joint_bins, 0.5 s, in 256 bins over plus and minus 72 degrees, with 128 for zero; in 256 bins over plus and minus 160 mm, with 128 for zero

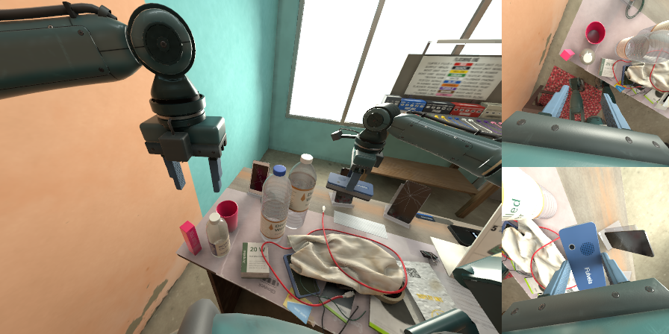R joints 81 75 -74 97 88 -96 154, 434 -433 178, 1 0 -100, 74 -67 0, 57. L joints 116 19 -88 101 117 -96 65, 366 16 324, -1 0 -100, -34 -94 0, 60. Torso joints 327. Base. Head -14 36. Camera 114 -21 531, 78 -20 -59, -24 -97 0

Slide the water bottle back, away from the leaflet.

129 112 128 115 124 127 131 104 128 128 128 128 128 128 128 140 128 128 128 128 128 128
